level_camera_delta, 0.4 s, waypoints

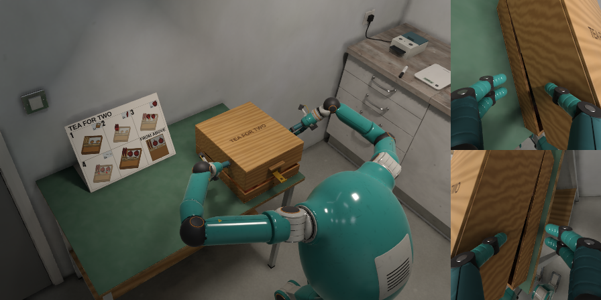R 357 1328 1463, -71 70 -8, 47 55 69, 59, tips 0 -38 145, 12 38 146, -12 38 147. L 40 1327 1220, 28 70 66, 80 -55 24, 59, tips 0 38 145, 12 -38 147, -12 -37 146. Base. Camera 1446, 4 70 71, 100 -5 0

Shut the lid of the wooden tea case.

R496506493499499499523t500477500i500500500m500500500 L509503504499500499528t500528499m500500500 B500500500
